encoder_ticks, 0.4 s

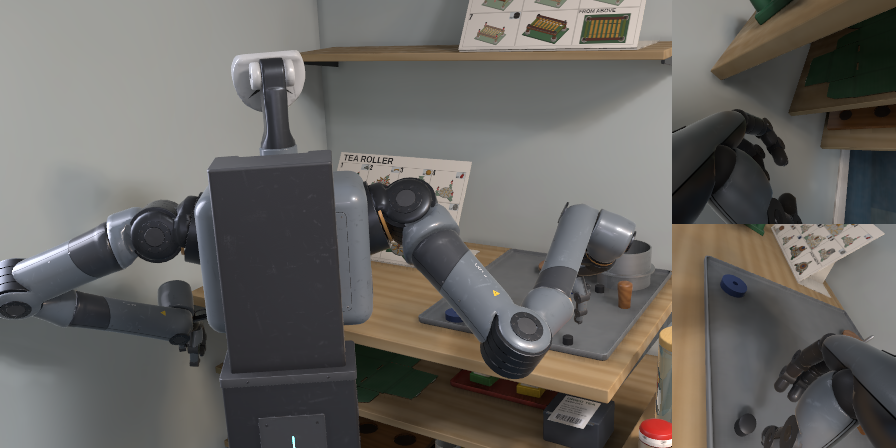R joints -47 29 60 128 86 -83 -41, 208 -551 870, 1 0 -100, 97 25 1, 36, tips 17 21 123, 26 73 124, 6 73 124, -13 41 66. L joints -5 76 -48 132 -2 -54 85, 400 258 723, 0 0 -100, -100 -9 0, 16, tips 18 -24 107, 26 -69 109, 6 -44 75, -13 -40 67. Torso joints 596. Base. Camera -1278 -102 1530, 96 1 -29, -1 -100 -7
1512,2375,2726,3502,3029,1101,1583,36,17,21,123,26,73,124,6,73,124,-13,41,66,1986,2912,1498,3544,2025,1435,3014,16,18,-24,107,26,-69,109,6,-44,75,-13,-40,67,596,0,0,2048

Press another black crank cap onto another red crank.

1506,2364,2721,3490,3028,1101,1559,36,17,21,123,26,73,124,6,73,124,-13,41,66,1986,2912,1498,3544,2025,1435,3014,16,18,-24,107,26,-68,109,6,-44,74,-13,-40,67,596,0,0,2048
